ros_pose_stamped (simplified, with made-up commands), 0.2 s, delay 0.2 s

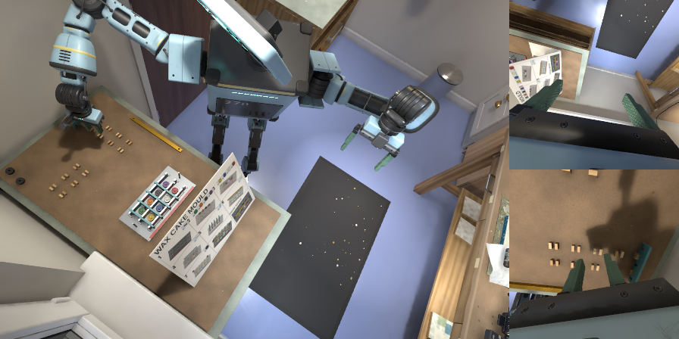R 204 -603 937, 1 0 -100, -20 -98 -1, 36. L 402 325 1279, 29 -17 -94, 51 86 0, 110. Base. Camera 782 -131 1974, -40 16 -90, -1 98 18
right_pose: {position: {x: 0.2042, y: -0.6027, z: 0.9372}, orientation: {x: -0.995, y: 0.101, z: -0.003, w: 0.002}}
right_gripper: {position: 0.0361}
left_pose: {position: {x: 0.4025, y: 0.3249, z: 1.2791}, orientation: {x: 0.260, y: 0.951, z: -0.043, w: 0.164}}
left_gripper: {position: 0.1100}
base: {forward: 0.0000, left: 0.0000, turn_left: 0.000}

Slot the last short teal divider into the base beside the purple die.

right_pose: {position: {x: 0.1474, y: -0.6796, z: 0.9294}, orientation: {x: -0.970, y: 0.242, z: -0.004, w: 0.003}}
left_pose: {position: {x: 0.4024, y: 0.3248, z: 1.2791}, orientation: {x: 0.260, y: 0.951, z: -0.043, w: 0.164}}
base: {forward: -0.0002, left: 0.0001, turn_left: 0.000}
